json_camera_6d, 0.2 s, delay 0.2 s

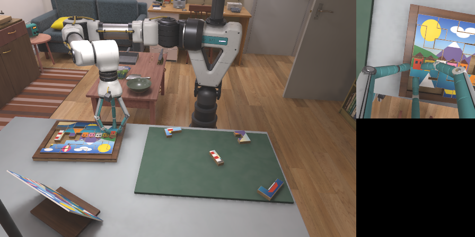R -242 43 926, -4 88 48, -94 -19 28, 26, tips 0 -19 199, 17 9 199, -17 10 199. Base. Camera 615, 4 -82 -58
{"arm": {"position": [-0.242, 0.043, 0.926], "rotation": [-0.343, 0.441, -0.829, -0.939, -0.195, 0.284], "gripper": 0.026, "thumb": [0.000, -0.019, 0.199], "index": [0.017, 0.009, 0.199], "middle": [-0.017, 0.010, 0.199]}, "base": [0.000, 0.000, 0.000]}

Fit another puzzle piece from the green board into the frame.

{"arm": {"position": [-0.242, 0.043, 0.928], "rotation": [-0.340, 0.370, -0.864, -0.940, -0.163, 0.300], "gripper": 0.029, "thumb": [0.000, -0.021, 0.199], "index": [0.018, 0.011, 0.199], "middle": [-0.018, 0.011, 0.199]}, "base": [0.000, 0.000, 0.000]}
